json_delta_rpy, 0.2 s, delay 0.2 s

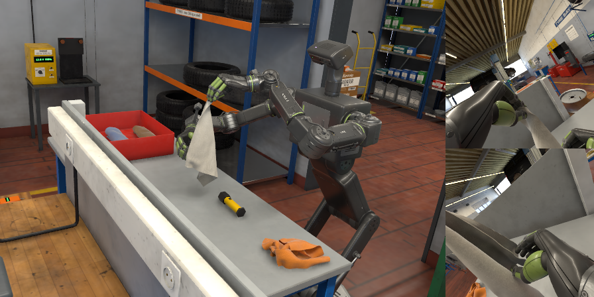R 594 -115 1057, -1 96 -28, 100 1 0, 24, tips 15 27 124, 21 66 125, 4 66 125, -12 67 122, -28 69 110. L 563 -74 1275, 60 -31 -73, -73 16 -67, 0, tips 15 -38 126, 22 -50 125, 3 -49 126, -12 -47 122, -28 -49 110. Base. Camera 1379 1242 1670, -52 -78 -36, -84 53 8

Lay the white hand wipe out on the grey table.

{"right": {"position": {"x": -0.7, "y": 0.6, "z": 0.0}, "grip": 0.15, "thumb": {"thumb_x": -0.9, "thumb_y": -7.1, "thumb_z": 3.0}, "index": {"index_x": 0.0, "index_y": 0.4, "index_z": 1.6}, "middle": {"middle_x": 0.0, "middle_y": -1.9, "middle_z": 0.8}, "ring": {"ring_x": 0.0, "ring_y": -2.6, "ring_z": 0.0}, "little": {"little_x": -0.8, "little_y": -4.9, "little_z": 0.0}}}
